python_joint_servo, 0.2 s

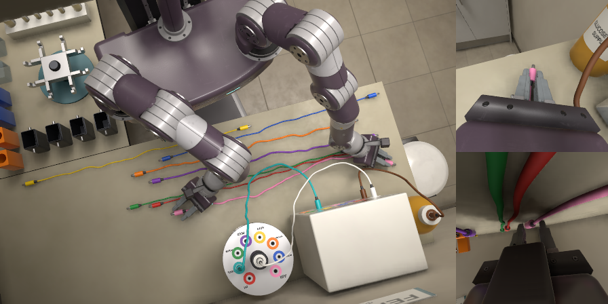R joints -32 78 16 95 99 -54 -170, 371 -205 22, 23 -79 -56, 96 29 -2, 31. L joints 23 56 75 32 -148 42 -10, 495 462 18, 55 62 -55, 75 -66 1, 14. Torso joints 792. Base. Camera 438 -78 1343, -13 6 -99, 41 91 0
right.servo_j([-0.554, 1.363, 0.282, 1.653, 1.730, -0.937, -2.976])
right.gripper.move(0.031)
left.servo_j([0.407, 0.981, 1.313, 0.558, -2.585, 0.729, -0.175])
left.gripper.move(0.014)
torso.move(0.792)
base.move(0.000, 0.000, 0.000)

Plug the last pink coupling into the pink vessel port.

right.servo_j([-0.552, 1.372, 0.281, 1.645, 1.727, -0.936, -2.974])
left.servo_j([0.407, 0.990, 1.307, 0.553, -2.587, 0.723, -0.175])
left.gripper.move(0.000)
